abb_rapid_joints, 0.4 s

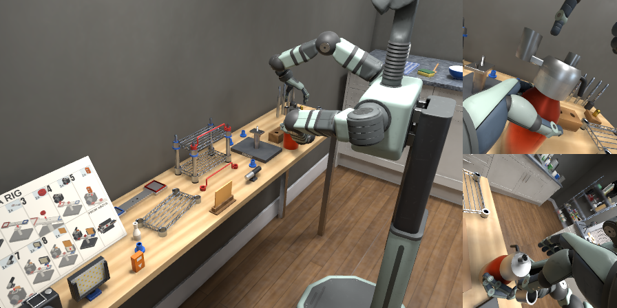R joints 124 -9 -5 71 54 -86 106, 486 -283 245, 1 -1 -100, -92 -39 -1, 71, tips 13 -3 104, 18 81 105, 3 81 105, -11 81 102. L joints 75 -19 48 65 -20 46 5, 493 -296 119, 18 -95 -27, -98 -18 -1, 70, tips 13 3 105, 18 -81 106, 3 -78 106, -11 -81 104. Torso joints 837. Base. Camera -122 1348 914, 44 -76 -49, -86 -51 1
T_ROB_R: MoveAbsJ [123.9,-8.9,-5.3,70.6,53.8,-85.5,106.2], vmax, fine, tool0;
T_ROB_R: g_MoveTo 71.2;
T_ROB_R: Set_thumb [12.7,-2.6,104.1];
T_ROB_R: Set_index [17.9,81.1,105.5];
T_ROB_R: Set_middle [3.4,81.2,105.4];
T_ROB_R: Set_ring [-10.8,80.7,101.9];
T_ROB_L: MoveAbsJ [75.0,-19.0,47.6,64.8,-20.3,46.5,5.4], vmax, fine, tool0;
T_ROB_L: g_MoveTo 69.6;
T_ROB_L: Set_thumb [12.9,2.8,104.7];
T_ROB_L: Set_index [18.0,-80.8,106.5];
T_ROB_L: Set_middle [3.2,-78.1,106.4];
T_ROB_L: Set_ring [-10.7,-80.6,103.5];
Set_torso [837.0];
Set_base [0.0,0.0,0.0];

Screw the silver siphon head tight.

T_ROB_R: MoveAbsJ [138.1,-12.2,2.0,96.2,41.7,-49.4,85.3], vmax, fine, tool0;
T_ROB_R: g_MoveTo 71.0;
T_ROB_R: Set_thumb [12.5,-2.4,104.1];
T_ROB_R: Set_index [17.4,81.8,104.8];
T_ROB_R: Set_middle [3.5,80.7,104.6];
T_ROB_R: Set_ring [-10.7,80.9,101.8];
T_ROB_L: MoveAbsJ [74.8,-19.2,47.3,64.5,-20.6,46.6,5.3], vmax, fine, tool0;
T_ROB_L: g_MoveTo 55.0;
T_ROB_L: Set_thumb [11.4,-32.3,103.8];
T_ROB_L: Set_index [17.1,-66.7,108.4];
T_ROB_L: Set_middle [4.3,-62.9,104.5];
T_ROB_L: Set_ring [-9.8,-71.1,104.4];
